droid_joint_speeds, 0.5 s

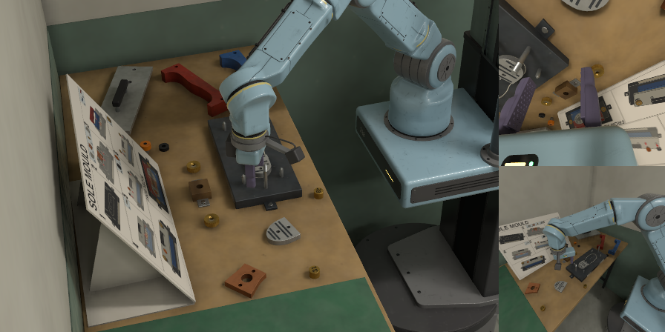R joints -31 37 4 78 -24 76 41, 550 320 114, 1 0 -100, 46 89 1, 57. Torso joints 454. Base. Camera 808 1521 1106, -16 -77 -62, -97 24 -4

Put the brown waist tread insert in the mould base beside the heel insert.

[-0.18, 0.54, 0.30, -0.93, -0.49, 0.54, -1.58, 0.20, 0.000, 0.000, 0.000, 0.000]
